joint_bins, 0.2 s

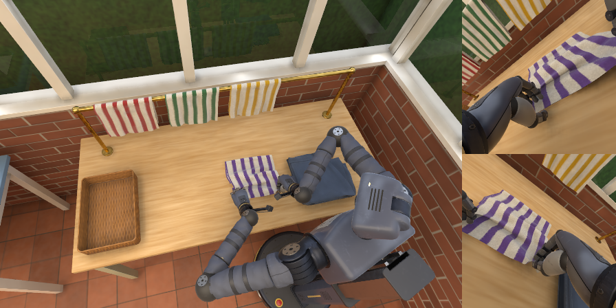R joints 84 11 -110 126 42 -104 138, 387 -1 58, 8 7 -99, 95 -31 6, 0, tips 14 37 125, 17 52 126, 5 48 125, -13 47 122, -27 49 109. L joints 32 63 -66 132 8 -55 67, 443 181 19, 21 -9 -97, -94 25 -23, 26, tips 16 -27 124, 21 -68 125, 4 -69 126, -12 -69 122, -27 -71 110. Torso joints 662. Base. Camera 99 494 1273, 41 -28 -87, -51 -86 3

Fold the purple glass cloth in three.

125 125 126 129 126 125 132 0 128 128 128 128 128 128 128 128 128 128 128 128 128 128 128 125 131 128 131 125 130 130 90 128 128 128 128 128 128 128 128 128 128 128 128 128 128 128 128 128 128 128
